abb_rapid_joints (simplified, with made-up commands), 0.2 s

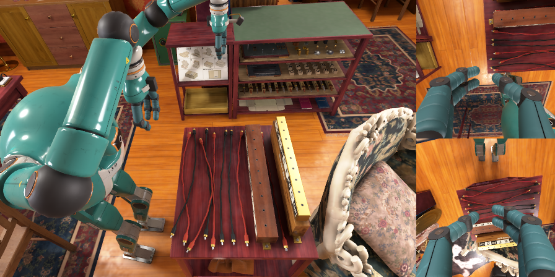R joints 131 50 -58 92 124 -115 -6, 368 -61 446, 0 0 -100, 0 100 0, 20, tips 0 -19 145, 12 18 146, -12 18 146. L joints 124 76 -76 71 -73 115 -63, 509 355 400, 0 0 -100, 0 -100 0, 20, tips 0 19 146, 12 -18 146, -12 -18 146. Torso joints 449. Base. Camera 610 -483 888, -14 64 -76, 99 14 -6
T_ROB_R: MoveAbsJ [131.4,50.2,-58.0,92.5,123.8,-114.9,-5.6], v10, fine, tool0;
T_ROB_R: g_MoveTo 20.4;
T_ROB_R: Set_thumb [0.0,-19.4,145.4];
T_ROB_R: Set_index [11.5,18.1,146.4];
T_ROB_R: Set_middle [-11.5,18.1,146.4];
T_ROB_L: MoveAbsJ [124.1,75.8,-76.2,71.0,-72.7,114.8,-63.5], v10, fine, tool0;
T_ROB_L: g_MoveTo 19.7;
T_ROB_L: Set_thumb [0.0,19.2,145.8];
T_ROB_L: Set_index [11.5,-17.6,146.3];
T_ROB_L: Set_middle [-11.5,-17.6,146.3];
Set_torso [449.4];
Set_base [0.0,0.0,0.0];

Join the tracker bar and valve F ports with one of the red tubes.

T_ROB_R: MoveAbsJ [131.5,50.1,-58.0,92.4,123.8,-114.9,-5.6], v50, fine, tool0;
T_ROB_R: g_MoveTo 20.6;
T_ROB_R: Set_thumb [0.0,-19.5,145.2];
T_ROB_R: Set_index [11.5,18.1,146.7];
T_ROB_R: Set_middle [-11.5,18.1,146.7];
T_ROB_L: MoveAbsJ [124.2,75.8,-76.2,71.0,-72.7,114.8,-63.5], v30, fine, tool0;
T_ROB_L: g_MoveTo 19.6;
T_ROB_L: Set_thumb [0.0,19.2,145.9];
T_ROB_L: Set_index [11.5,-17.7,146.2];
T_ROB_L: Set_middle [-11.5,-17.7,146.2];
Set_base [8.1,-0.8,0.5];
